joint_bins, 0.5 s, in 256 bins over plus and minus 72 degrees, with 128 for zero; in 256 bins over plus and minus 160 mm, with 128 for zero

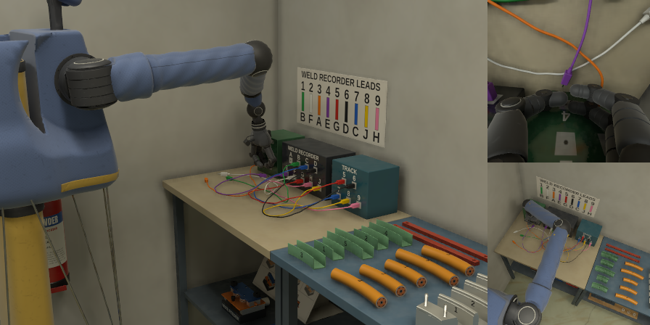R joints 96 3 -116 70 -60 3 70, 926 125 44, 20 5 -98, 0 100 5, 1, tips 0 -13 157, 15 11 159, -15 10 159. Torso joints 767. Base. Camera -502 -1916 739, 52 81 -26, 84 -55 -2

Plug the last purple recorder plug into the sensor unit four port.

128 128 128 128 128 128 128 44 128 126 128 128 131 128 128 131 128 128 128 128 128
